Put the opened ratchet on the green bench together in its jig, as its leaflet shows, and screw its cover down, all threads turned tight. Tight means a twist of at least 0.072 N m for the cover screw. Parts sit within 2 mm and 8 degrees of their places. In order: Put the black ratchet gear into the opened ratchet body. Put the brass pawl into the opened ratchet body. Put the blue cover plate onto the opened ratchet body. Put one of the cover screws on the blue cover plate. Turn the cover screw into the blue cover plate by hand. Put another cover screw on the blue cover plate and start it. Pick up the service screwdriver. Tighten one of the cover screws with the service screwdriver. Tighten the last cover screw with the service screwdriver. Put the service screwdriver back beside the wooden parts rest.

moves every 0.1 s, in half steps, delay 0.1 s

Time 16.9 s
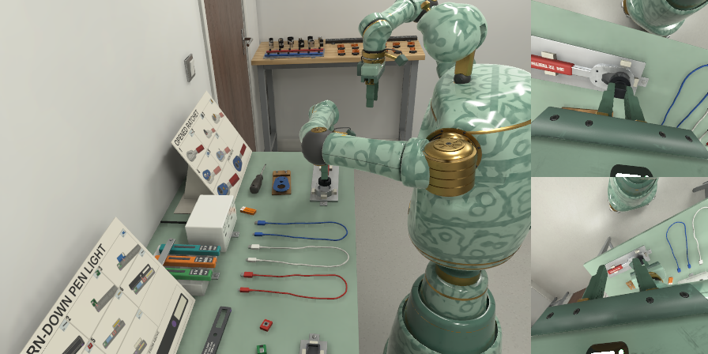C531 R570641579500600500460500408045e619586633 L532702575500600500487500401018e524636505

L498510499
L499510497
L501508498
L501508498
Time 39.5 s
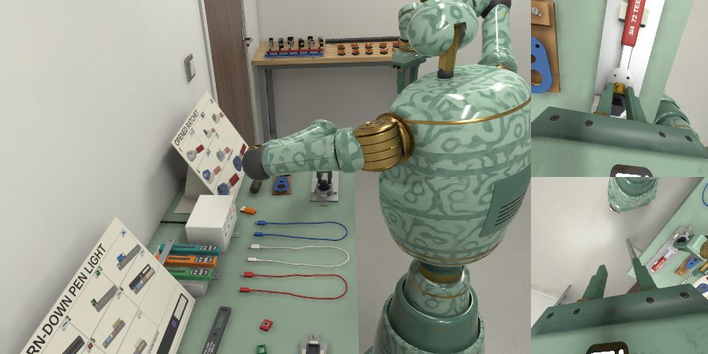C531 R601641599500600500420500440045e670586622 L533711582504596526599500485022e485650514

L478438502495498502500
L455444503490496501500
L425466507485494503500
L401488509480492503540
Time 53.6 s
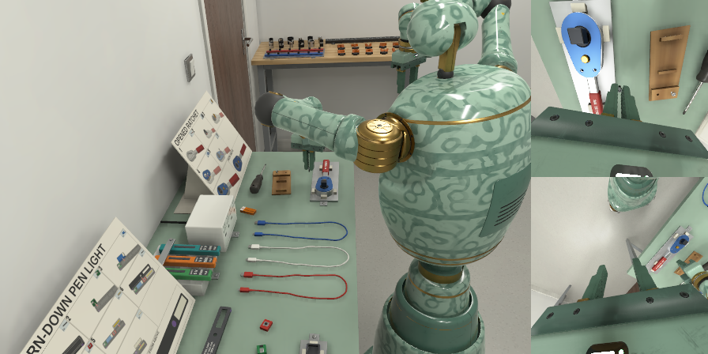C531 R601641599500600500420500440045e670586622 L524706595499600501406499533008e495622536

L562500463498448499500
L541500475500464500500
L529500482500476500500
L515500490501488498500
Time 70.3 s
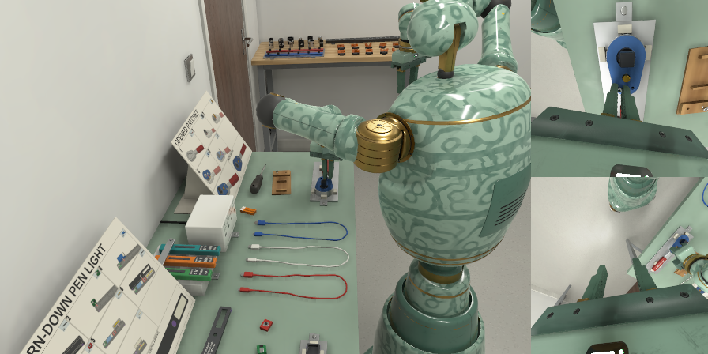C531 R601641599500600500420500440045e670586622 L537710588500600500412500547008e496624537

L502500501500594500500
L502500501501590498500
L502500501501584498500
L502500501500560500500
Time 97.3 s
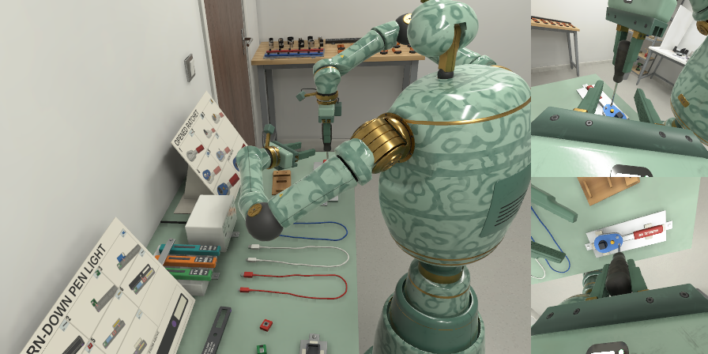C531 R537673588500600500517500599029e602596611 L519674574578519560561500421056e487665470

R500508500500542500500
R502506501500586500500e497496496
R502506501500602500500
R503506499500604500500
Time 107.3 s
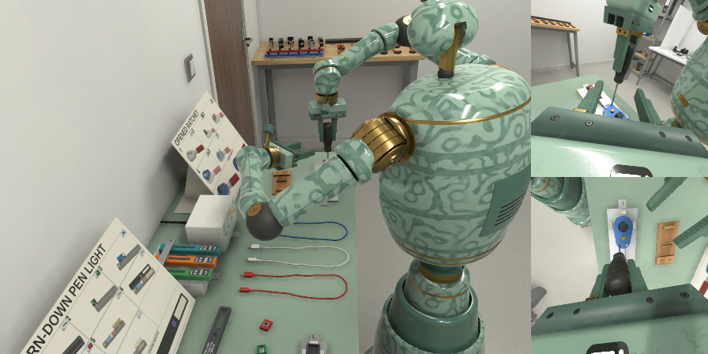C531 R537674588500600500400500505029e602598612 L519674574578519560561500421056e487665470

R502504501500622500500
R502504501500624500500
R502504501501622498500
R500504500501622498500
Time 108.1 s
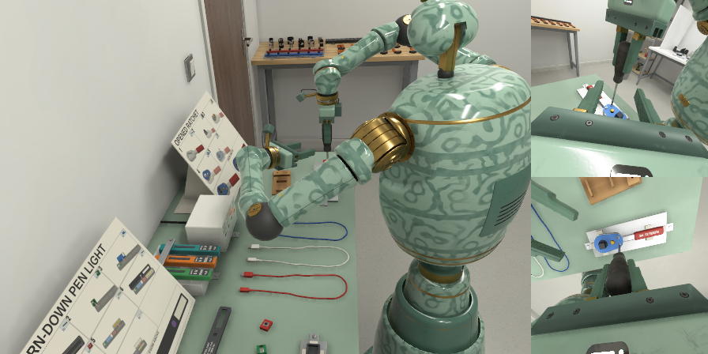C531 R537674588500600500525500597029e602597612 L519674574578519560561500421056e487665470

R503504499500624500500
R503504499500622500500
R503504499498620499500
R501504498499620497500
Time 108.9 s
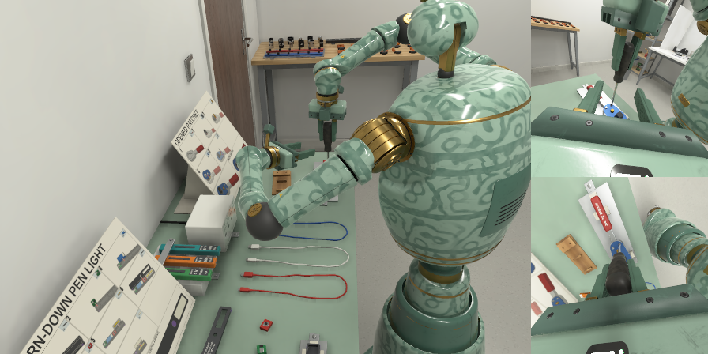C531 R538674588500600500590500456029e602596611 L519674574578519560561500421056e487665470

R501504498500572500500
R501504498500528500500
hold
R500504500498502499500
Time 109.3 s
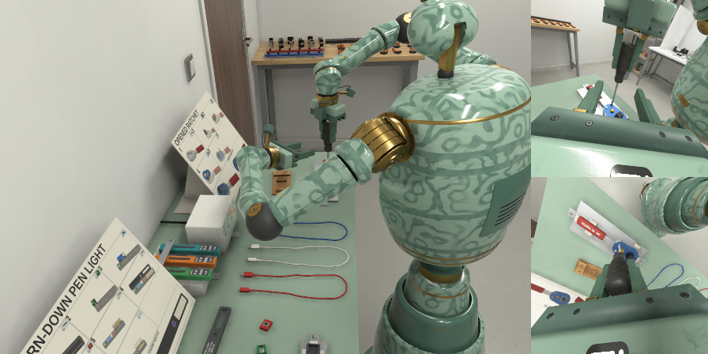C531 R538674588500600501564501423029e602596611 L519674574578519560561500421056e487665470

hold
hold
R501496498500506500500
R503488499500504500500
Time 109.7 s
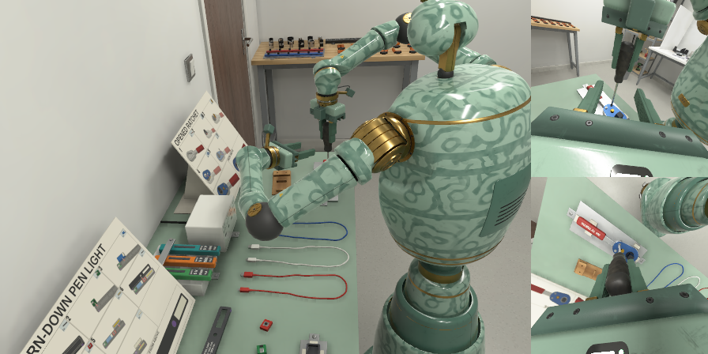C531 R537674588500600500563500422029e602596611 L519674574578519560561500421056e487665470

R502488501500460500500
R500494500500408500500
R500498500499384502500
R500498500499380502500
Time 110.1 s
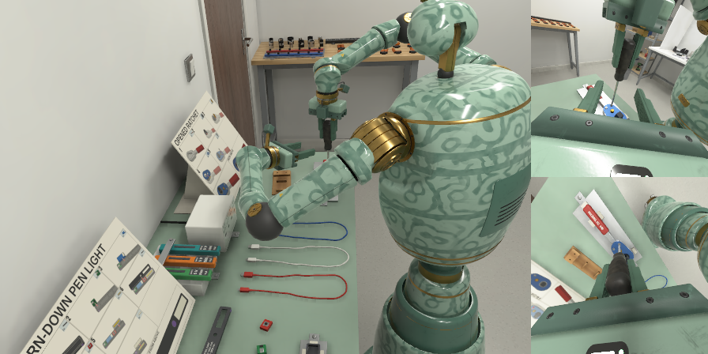C531 R537672588500600500589500454029e602595611 L519674574578519560561500421056e487665470

R502498501500378500500
R500500500500378500500
R501500498499378502500
R500498500499378502500
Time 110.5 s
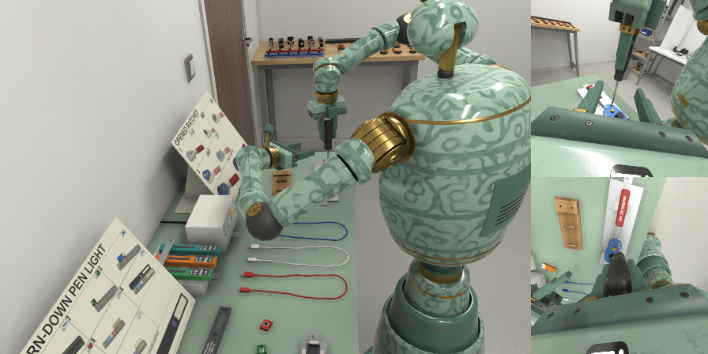C531 R537673588500600500586500550029e602597612 L519674574578519560561500421056e487665470

R500498500501378503500
R500498500502378501500
R501498498500378500500
R499498497500378500500
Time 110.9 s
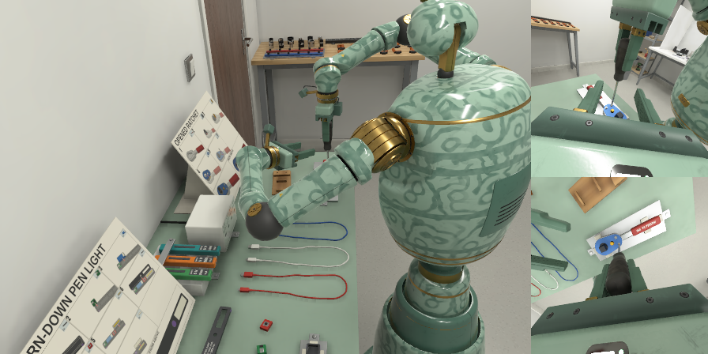C531 R537672588500600500526500597029e602597612 L519674574578519560561500421056e487665470

R501500498499378502500
R501500498499378502500
R500498500500378500500
R500498500500380500500
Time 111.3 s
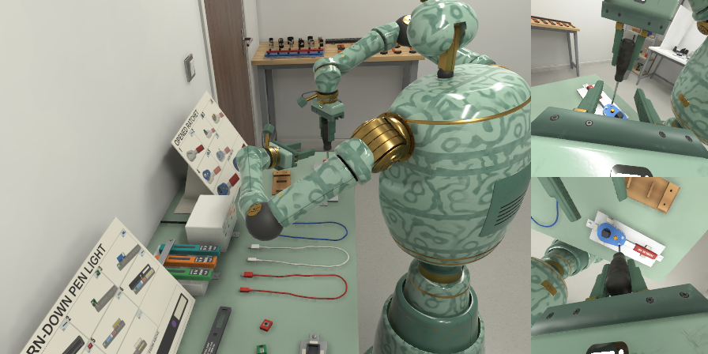C531 R537672588500600500432500573029e602598613 L519674574578519560561500421056e487665470

R501500498500380500500
R503500499500380500500
R503498499500380500500
R501498498499378502500
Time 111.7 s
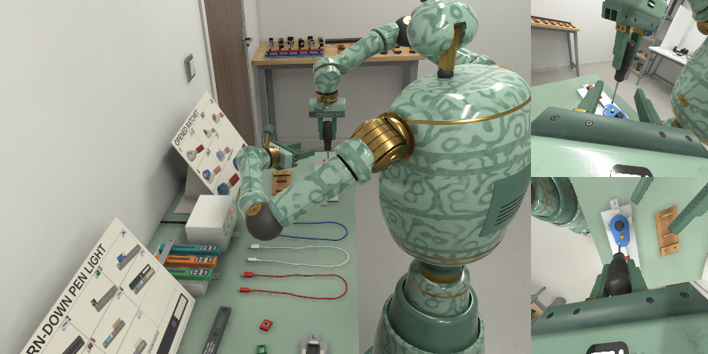C531 R537672588500600500400500504029e602598613 L519674574578519560561500421056e487665470

R501498498499378502500
R502500501500386500500
R502506501500426500500
R500512500500482500500
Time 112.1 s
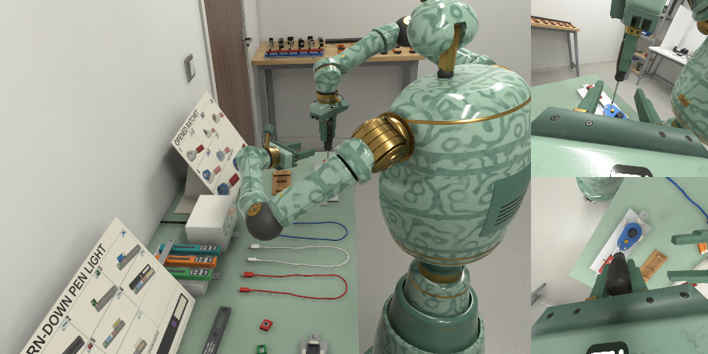C531 R537673588500600500430500429029e603599613 L519674574578519560561500421056e487665470

R501510498500546500500
R500506500501594498500
R500504500501616498500e498494495
R500504500501622498500
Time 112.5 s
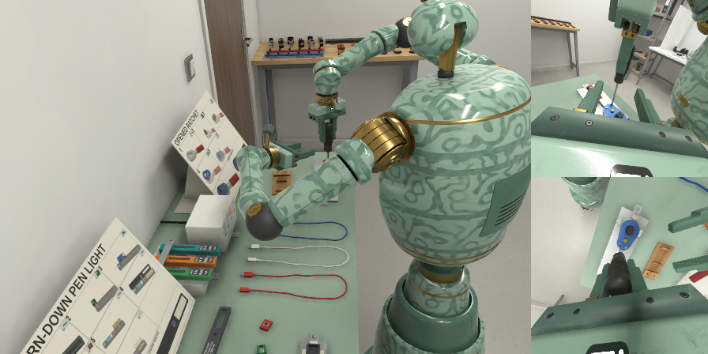C531 R537674588500600500407500463029e602600613 L519674574578519560561500421056e487665470

R503504499501620498500
R502504501500622500500
R502504501500622500500
R502504501501620498500
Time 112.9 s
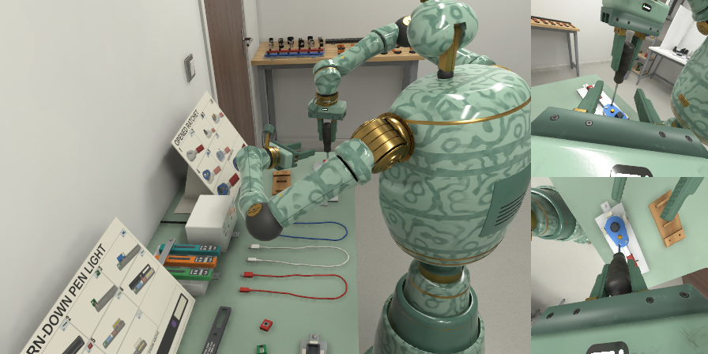C531 R537674588499600500418500557029e602599613 L519674574578519560561500421056e487665470

R500504500501622498500
R502504501501622498500
R503504499501624498500
R503504499501622498500
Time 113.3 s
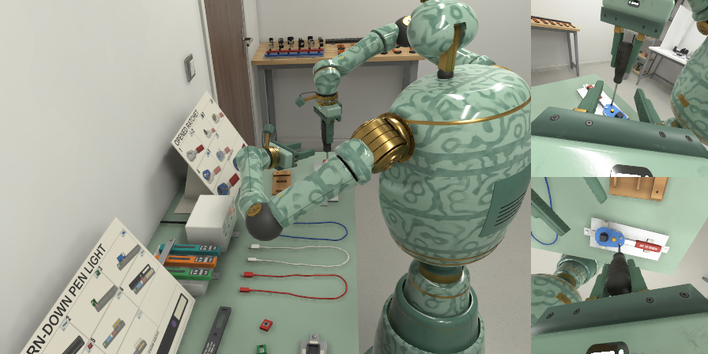C531 R537674588500600500492500600029e602599613 L519674574578519560561500421056e487665470

R503504499501622498500
R503504499500620500500
R503504499500620500500
R502504501498620499500
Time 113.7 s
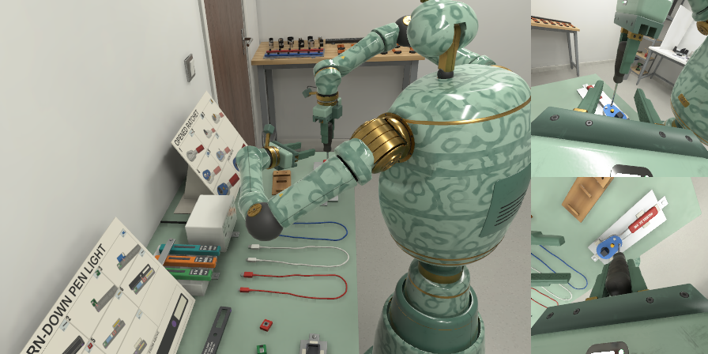C531 R537674588499600500564500577029e602598613 L519674574578519560561500421056e487665470

R502504501499622497500
R501504498499622497500
R501504498501622498500
R503504499500622500500e498492495
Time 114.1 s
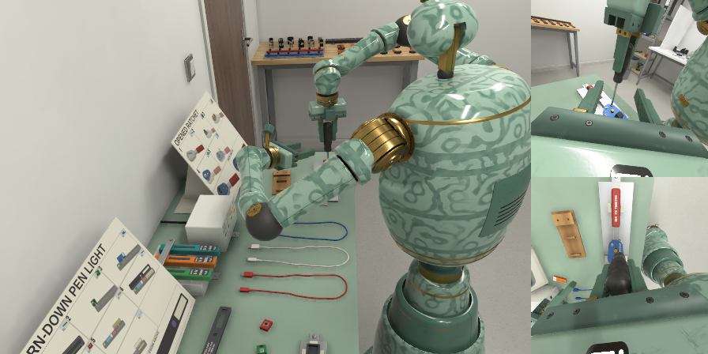C531 R537674588500600500599500488029e602598612 L519674574578519560561500421056e487665470

R503504499500622500500
R501504498501614498500
R501504498501572498500
R501504498500528500500
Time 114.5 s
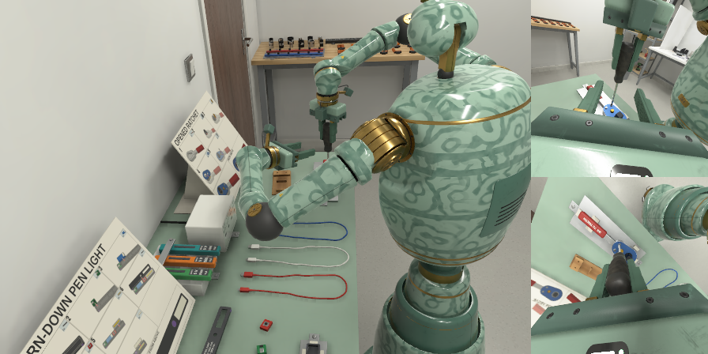C531 R537674588500600500567500426029e602597611 L519674574578519560561500421056e487665470

hold
hold
R500496500500506500500
R500488500500504500500
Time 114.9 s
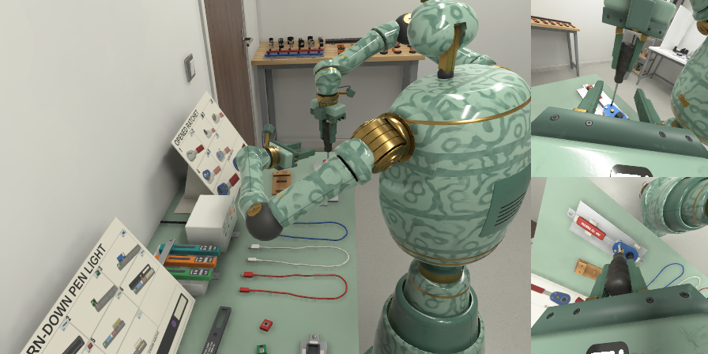C531 R538674588500600500562500422029e602596611 L519674574578519560561500421056e487665470

R500488500500460500500
R503494499500408500500
R503498499500384500500
R500500500500380500500
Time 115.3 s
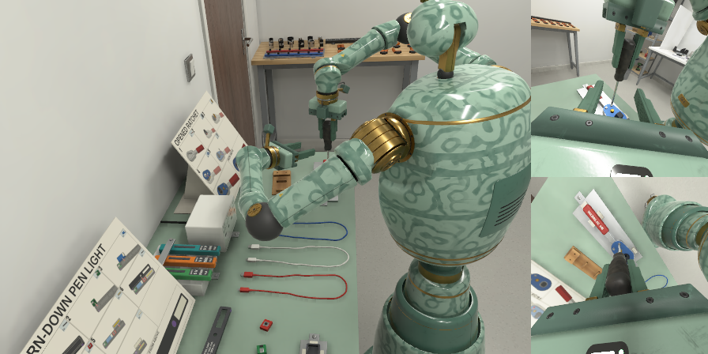C531 R538673588500600500593500464029e602596612 L519674574578519560561500421056e487665470

R500500500500380500500
R500498500499378502500
R500498500499376502500
R500498500499378502500
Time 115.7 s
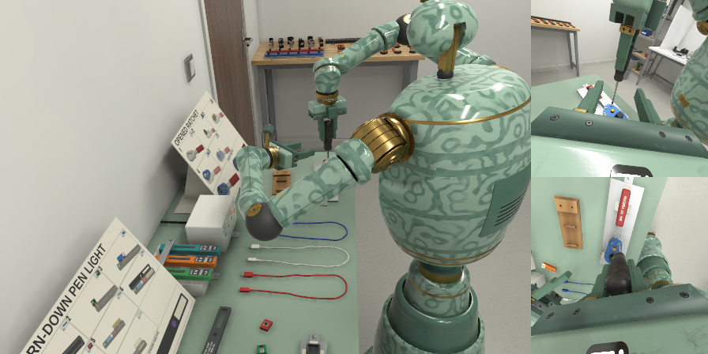C531 R537673588500600500586500550029e602597612 L519674574578519560561500421056e487665470

R500498500500378500500
R500498500502378501500
R501500498499380502500
R501500498499380502500
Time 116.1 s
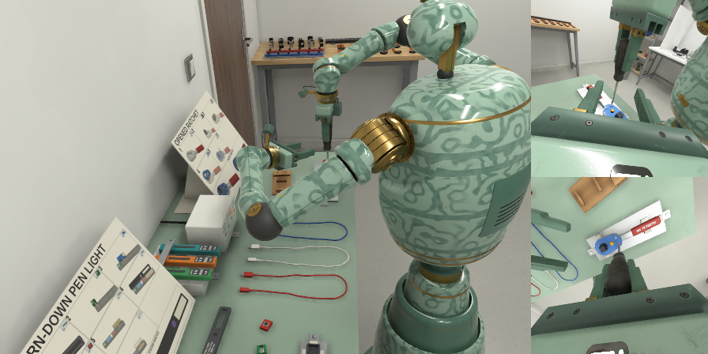C531 R537673588500600500514500599029e602598613 L519674574578519560561500421056e487665470

R500498500500380500500
R501498498500378500500
R501498498500378500500
R501498498499380502500
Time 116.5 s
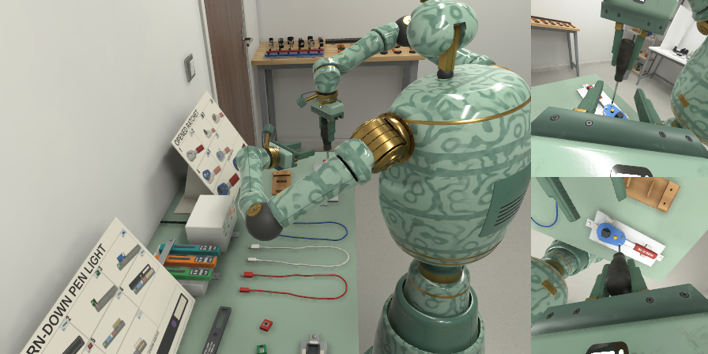C531 R537673588500600500441500581029e602598613 L519674574578519560561500421056e487665470

R501498498499378502500
R501500498500378500500
R500500500500378500500
R500498500500380500500
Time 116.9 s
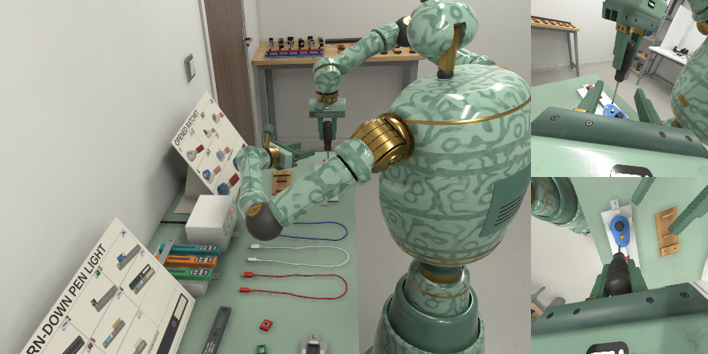C531 R537673587500600500400500493029e602599613 L519674574578519560561500421056e487665470

R502498501499378502500
R503500499499386502500
R503506499500428500500
R501512498500480500500
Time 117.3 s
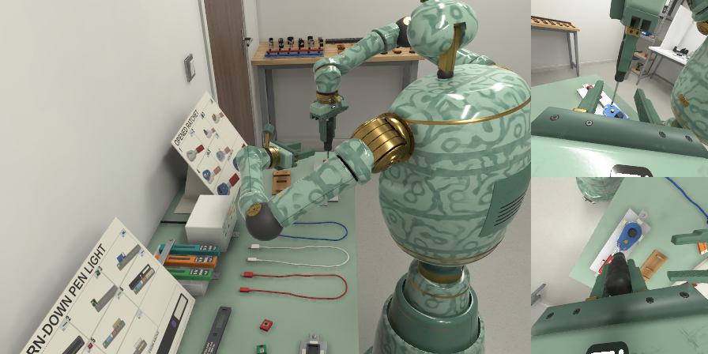C531 R537673588500600500432500427029e602599613 L519674574578519560561500421056e487665470

R500510500500544500500
R500506500501594498500
R500504500501618498500
R500504500501620498500
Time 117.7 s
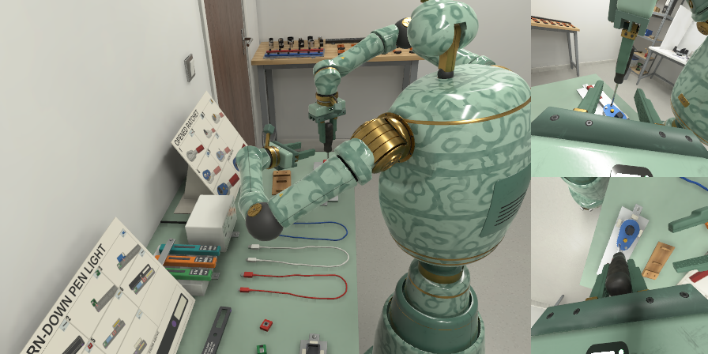C531 R537674588500600500407500462029e602600613 L519674574578519560561500421056e487665470

R502504501500620500500e503494499
R502504501500622500500
R503504499501622498500
R501504498501622498500
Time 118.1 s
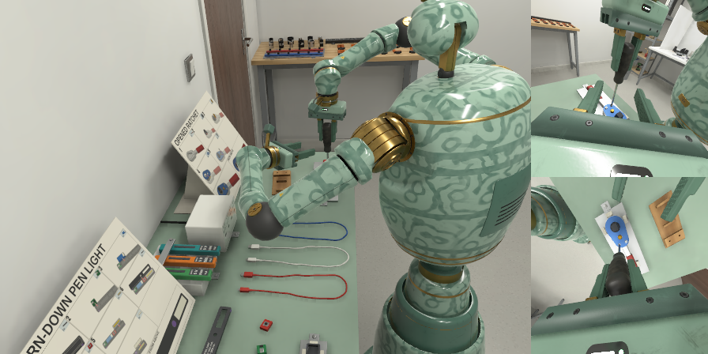C531 R537674588500600500412500548029e602599613 L519674574578519560561500421056e488665470

R502504501501620498500
R502504501500622500500
R502504501500622500500
R503504499501622498500
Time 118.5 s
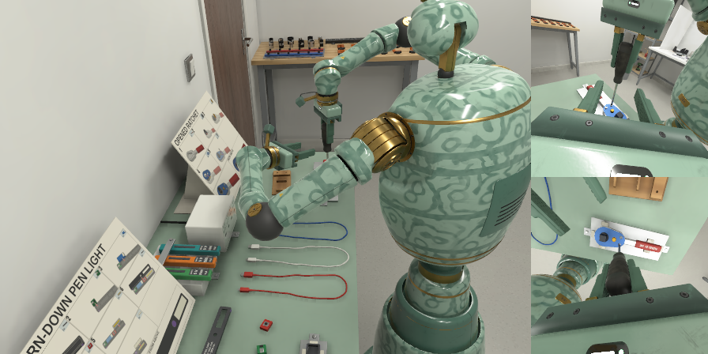C531 R537674588499600500492500600029e602599613 L519674574578519560561500421056e488665470

R501504498501622498500
R503504499501622498500
R502504501498622499500
R502504501498622499500
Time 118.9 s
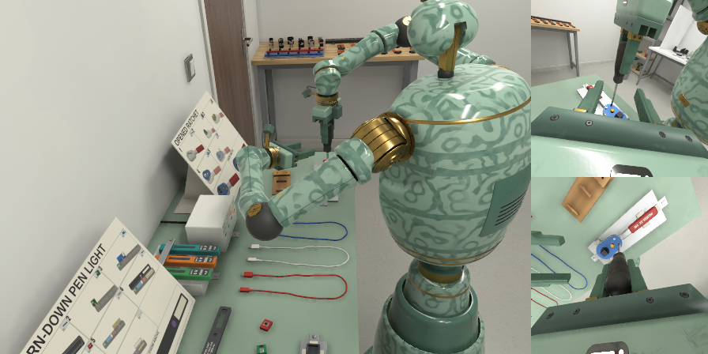C531 R537674588500600500564500576029e602599613 L519674574578519560561500421056e488665470

R503504499500620500500
R501504498501620498500
R501504498499622497500
R501504498498622499500
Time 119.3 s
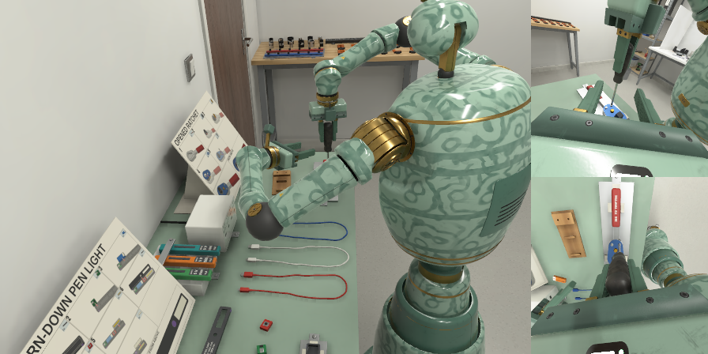C531 R537674588500600500600500499029e602599613 L519674574578519560561500421056e488665470

R503504499500622500500e500492496
R503504499500614500500
R501504498500574500500
hold
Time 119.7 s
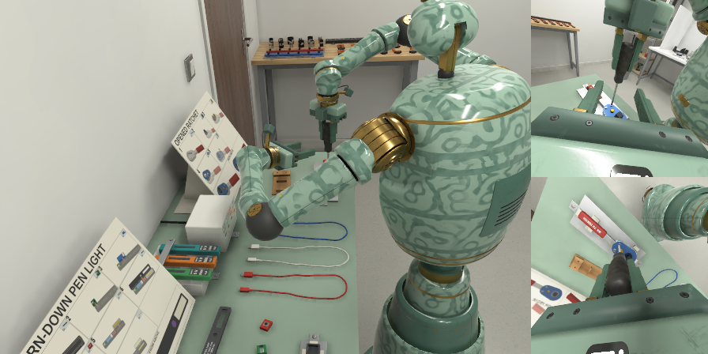C531 R538674588499600500567501426029e602598612 L519674574578519560561500421056e487665470

hold
R500504500500502500500
hold
R500502500
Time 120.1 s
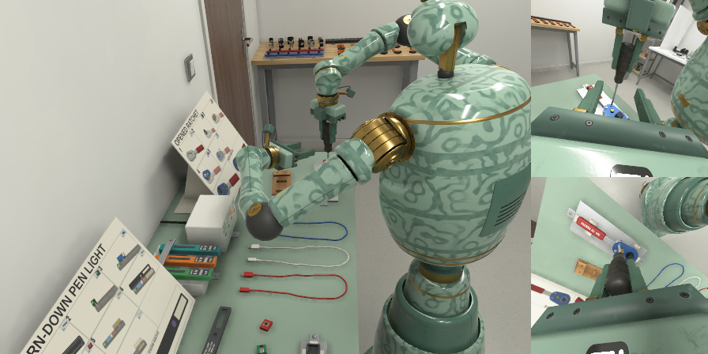C531 R538674588500600500563500422029e602598612 L519674574578519560561500421056e487665470

R500496500500506500500
R502488501500502500500
R503488499500458500500
R501494498500410500500
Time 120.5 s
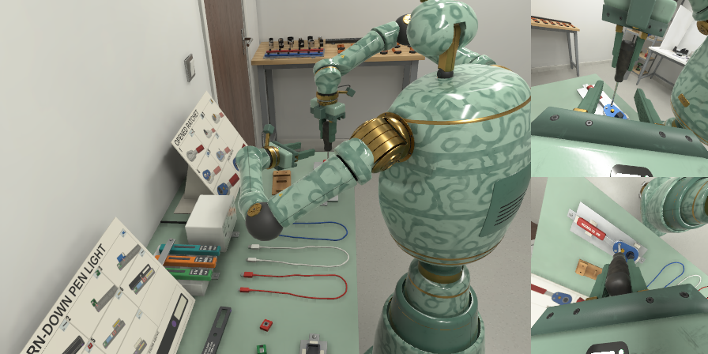C531 R538673588500600500565500424029e602597612 L519674574578519560561500421056e487665470

R500498500500386500500
R500498500500380500500
R500498500499378502500
R500500500499378502500
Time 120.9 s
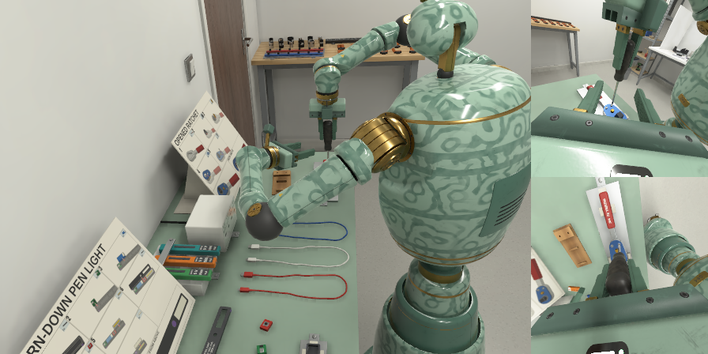C531 R537673588500600500600500508029e602598612 L519674574578519560561500421056e487665470

R500500500500378500500
R500498500500378500500
R500498500499378502500
R501500498499378502500
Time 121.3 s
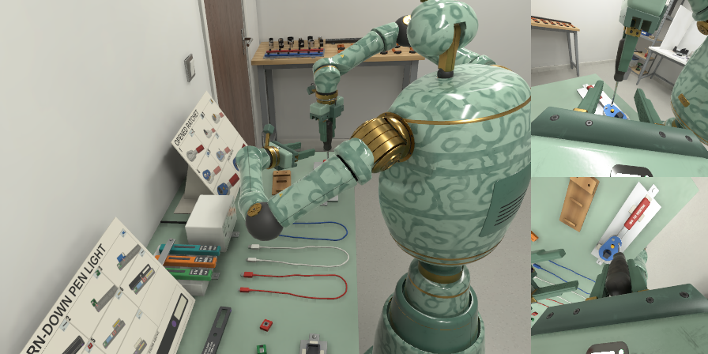C531 R537673588500600500556500583029e602598613 L518674574578519560561500421056e487665470

R501500498499378502500
R501498498500378500500
R500498500502380501500
R500498500499380502500
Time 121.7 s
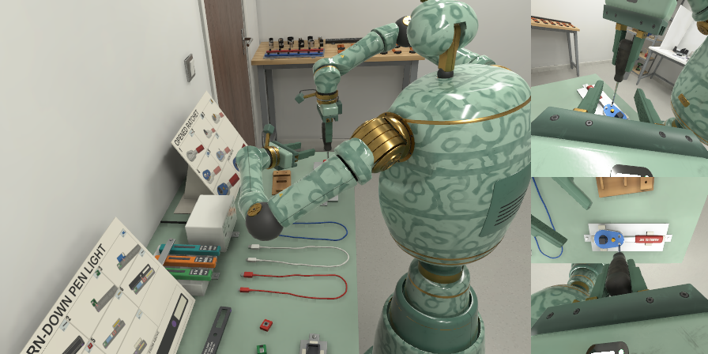C531 R537673588500600500481500598029e602599613 L519674574578519560561500421056e487665470

R501498498499378502500
R501498498499380502500
R501498498500380500500
R500498500500378500500
